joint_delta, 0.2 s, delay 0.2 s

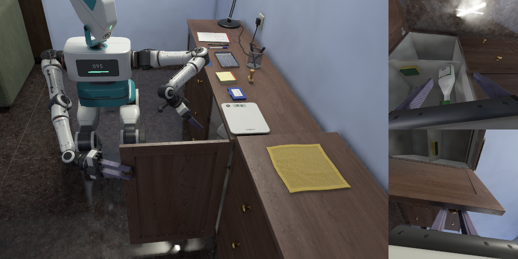R joints 76 -11 -137 9 -121 -51 -25, 718 148 224, 39 92 0, 0 0 100, 33. L joints 128 68 -135 120 78 -110 149, 338 485 193, -15 61 -78, -97 -24 0, 128. Torso joints 7. Camera 1595 228 1156, -76 16 -62, 15 99 7

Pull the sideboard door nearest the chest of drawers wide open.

R508507503521508510487537
